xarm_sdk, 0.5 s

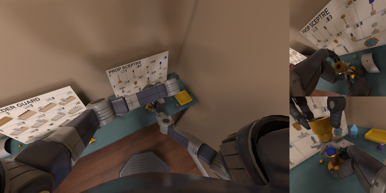R 475 -99 815, 46 55 -69, 78 -63 1, 29, tips 22 17 125, 18 77 125, 7 45 63, -10 42 56, -22 42 51. L 476 -95 966, 0 0 -100, -75 -66 0, 46, tips 15 -16 125, 24 -77 125, 7 -77 125, -10 -41 66, -22 -40 59. Base. Camera 98 -10 1573, 53 -6 -84, -12 -99 0
right.set_servo_cartesian([474.7, -99.3, 814.5, 178.8, -46.1, 51.9])
right.set_gripper_position(254)
right.move_thumb(21.5, 17.5, 124.6)
right.move_index(17.9, 77.1, 125.1)
right.move_middle(6.7, 45.2, 62.8)
right.move_ring(-10.4, 42.2, 56.1)
right.move_little(-22.0, 41.9, 50.8)
left.set_servo_cartesian([476.0, -95.1, 965.7, 179.7, -0.1, -48.4])
left.set_gripper_position(404)
left.move_thumb(15.2, -16.0, 124.7)
left.move_index(23.9, -76.7, 125.3)
left.move_middle(6.6, -76.8, 125.4)
left.move_ring(-9.8, -40.5, 65.6)
left.move_little(-21.8, -39.6, 59.1)
base.move(0.0, 0.0, 0.0)

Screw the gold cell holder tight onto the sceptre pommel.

right.set_servo_cartesian([473.9, -99.7, 802.1, 179.8, -45.0, 51.2])
right.set_gripper_position(118)
right.move_thumb(16.1, 30.8, 122.6)
right.move_index(16.4, 64.6, 123.5)
right.move_middle(6.7, 45.2, 62.7)
right.move_ring(-10.6, 42.4, 56.0)
right.move_little(-21.3, 41.1, 51.4)
left.set_servo_cartesian([478.7, -93.7, 964.3, 179.7, 0.1, -48.7])
left.set_gripper_position(290)
left.move_thumb(15.2, -23.1, 124.7)
left.move_index(23.9, -70.1, 125.3)
left.move_middle(6.6, -69.6, 125.4)
left.move_ring(-9.9, -40.5, 65.7)
left.move_little(-21.6, -39.6, 59.2)
base.move(0.1, 0.0, 0.0)
